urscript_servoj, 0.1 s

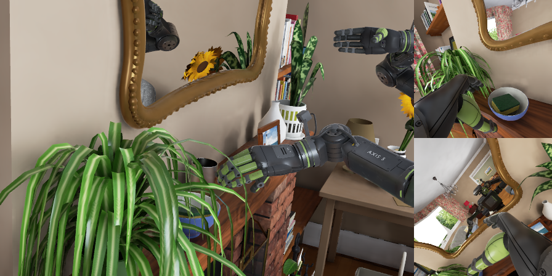R joints 106 37 -48 135 -126 88 -25, 380 -21 440, 44 89 -8, 90 -44 -3, 96, tips 15 -12 123, 21 106 124, 4 106 125, -13 107 122, -28 104 102. L joints 33 88 -26 120 30 -66 100, 507 477 152, 60 2 -80, -53 -74 -41, 89, tips 15 5 124, 21 -99 125, 4 -98 125, -12 -99 122, -28 -99 105. Torso joints 435. Camera 176 1538 581, 35 -89 -29, -92 -39 9
servoj([1.8422, 0.6506, -0.8394, 2.3529, -2.1963, 1.5433, -0.4334]) # right
rq_move(0) # right
set_thumb([0.015, -0.012, 0.123]) # right
set_index([0.021, 0.106, 0.124]) # right
set_middle([0.004, 0.106, 0.125]) # right
set_ring([-0.013, 0.107, 0.122]) # right
set_little([-0.028, 0.104, 0.102]) # right
servoj([0.5698, 1.5406, -0.4581, 2.0905, 0.5317, -1.1588, 1.7401]) # left
rq_move(20) # left
set_thumb([0.015, 0.005, 0.124]) # left
set_index([0.021, -0.099, 0.125]) # left
set_middle([0.004, -0.098, 0.125]) # left
set_ring([-0.012, -0.099, 0.122]) # left
set_little([-0.028, -0.099, 0.105]) # left
set_torso([0.435])

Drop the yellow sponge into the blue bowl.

halt
